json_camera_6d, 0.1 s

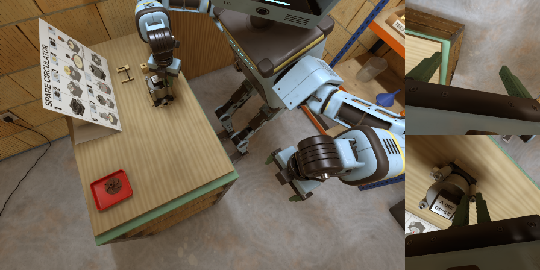R -141 -215 856, -3 41 91, 97 24 -8, 14. L 231 130 613, -3 42 91, 46 81 -36, 110. Base. Camera 838, 3 -41 -91
{"right": {"position": [-0.141, -0.215, 0.856], "rotation": [0.248, -0.880, 0.405, 0.968, 0.237, -0.078], "gripper": 0.014}, "left": {"position": [0.231, 0.130, 0.613], "rotation": [0.887, -0.409, 0.214, 0.461, 0.813, -0.357], "gripper": 0.110}, "base": [0.000, 0.000, 0.000]}

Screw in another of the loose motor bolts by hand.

{"right": {"position": [-0.141, -0.213, 0.855], "rotation": [-0.081, -0.909, 0.409, 0.996, -0.062, 0.059], "gripper": 0.014}, "left": {"position": [0.231, 0.130, 0.614], "rotation": [0.887, -0.409, 0.214, 0.461, 0.813, -0.357], "gripper": 0.110}, "base": [0.000, 0.000, 0.000]}
